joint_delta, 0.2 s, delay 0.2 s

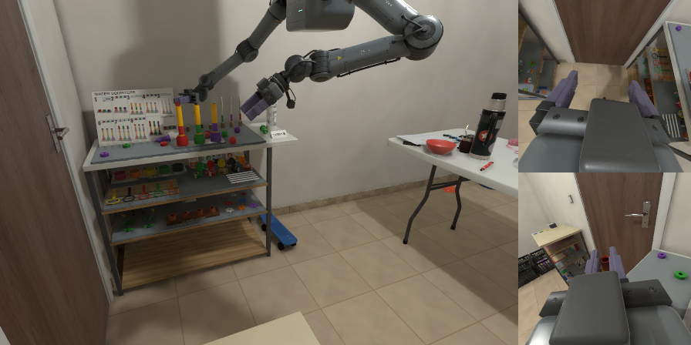R joints 29 36 -44 44 -29 58 22, 594 -266 1070, 56 83 -1, 83 -56 0, 20. L joints -47 43 -2 135 10 -38 36, 357 320 1123, 78 0 -62, 0 -100 0, 94. Torso joints 691. Base. Camera 539 1242 1326, -21 -89 -41, -97 23 0

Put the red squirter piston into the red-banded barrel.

R513487481465507519497480 B500500500
